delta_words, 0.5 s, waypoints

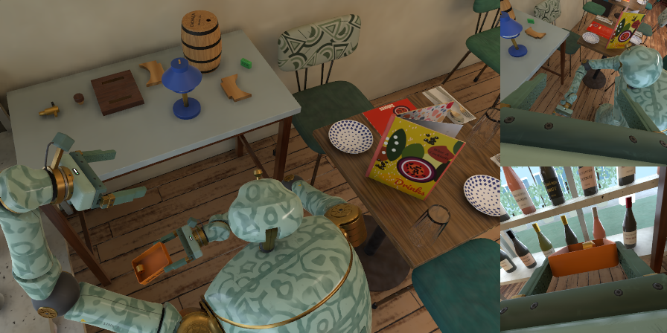R -269 1231 534, -88 8 -47, -47 3 88, 90. L -247 665 469, 65 52 56, 65 1 -76, 110. Base. Camera 1850, 1 81 59, 100 -2 0

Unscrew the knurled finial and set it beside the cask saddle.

R right 37 up 202 near 9 tipaway 10 cw 4 tipright 17 close 10 L right 0 B500500500
